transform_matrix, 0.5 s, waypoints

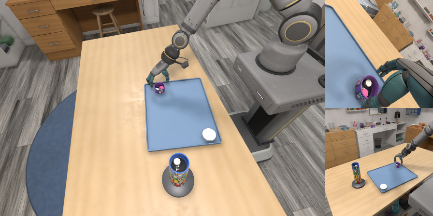R 520 -102 59, 0 0 -100, 100 8 0, 64, tips 12 1 105, 20 78 106, 6 77 105. Base. Camera 597 437 606, -8 -58 -81, -97 23 -6
matrix: -0.081 0.997 0.002 0.520 0.997 0.081 -0.003 -0.102 -0.003 0.002 -1.000 0.059; gripper: 0.064; thumb: 0.012 0.001 0.105; index: 0.020 0.078 0.106; middle: 0.006 0.077 0.105
base: 0.000 0.000 0.000

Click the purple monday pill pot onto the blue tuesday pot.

matrix: -0.080 0.997 0.003 0.520 0.997 0.080 -0.003 -0.103 -0.004 0.003 -1.000 0.040; gripper: 0.055; thumb: 0.012 0.005 0.105; index: 0.020 0.074 0.106; middle: 0.006 0.072 0.105
